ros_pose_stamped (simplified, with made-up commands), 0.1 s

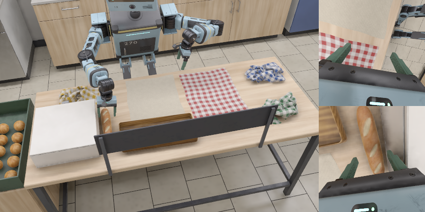R 713 -282 78, 15 -15 -98, 0 -99 15, 80. L 409 247 143, 0 -26 -97, -100 1 0, 110. Base. Camera 1980 -170 1386, -69 11 -71, 20 98 -3
right_pose: {position: {x: 0.7126, y: -0.2817, z: 0.0782}, orientation: {x: 0.994, y: 0.005, z: 0.073, w: 0.075}}
right_gripper: {position: 0.0801}
left_pose: {position: {x: 0.4088, y: 0.2465, z: 0.1434}, orientation: {x: 0.699, y: -0.704, z: 0.092, w: 0.092}}
left_gripper: {position: 0.1100}
base: {forward: 0.0000, left: 0.0000, turn_left: 0.000}

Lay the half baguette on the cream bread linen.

right_pose: {position: {x: 0.7162, y: -0.2852, z: 0.0573}, orientation: {x: 0.994, y: 0.005, z: 0.075, w: 0.076}}
left_pose: {position: {x: 0.4087, y: 0.2464, z: 0.1434}, orientation: {x: 0.699, y: -0.704, z: 0.092, w: 0.092}}
base: {forward: -0.0001, left: -0.0002, turn_left: 0.000}
